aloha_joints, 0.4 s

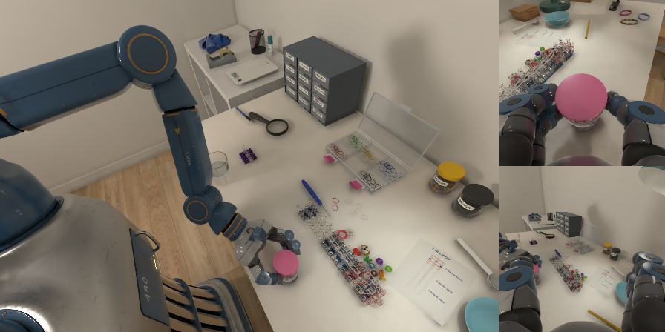R joints 55 52 6 90 66 78 -66, 478 -357 253, 61 79 -7, 79 -61 4, 115, tips 0 -72 116, 15 70 117, -15 70 117. L joints 11 82 11 111 142 44 -130, 440 -90 63, 47 -72 -51, -84 -54 0, 47, tips 0 35 116, 15 -35 117, -15 -34 117. Torso joints 258. Camera 367 -271 622, 18 64 -75, 89 -43 -15
[0.187, 1.425, 0.197, 1.938, 2.487, 0.768, -2.266, 0.41, 0.000, 0.035, 0.116, 0.015, -0.035, 0.117, -0.015, -0.034, 0.117, 0.967, 0.901, 0.108, 1.579, 1.155, 1.354, -1.150, 1.00, 0.000, -0.072, 0.116, 0.015, 0.070, 0.117, -0.015, 0.070, 0.117, 0.258]

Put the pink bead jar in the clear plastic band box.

[0.180, 1.267, 0.241, 2.018, 2.551, 0.713, -2.240, 0.28, 0.000, 0.027, 0.114, 0.015, -0.027, 0.115, -0.015, -0.027, 0.116, 0.967, 0.899, 0.108, 1.580, 1.156, 1.354, -1.149, 1.00, 0.000, -0.072, 0.116, 0.015, 0.070, 0.117, -0.015, 0.070, 0.117, 0.257]
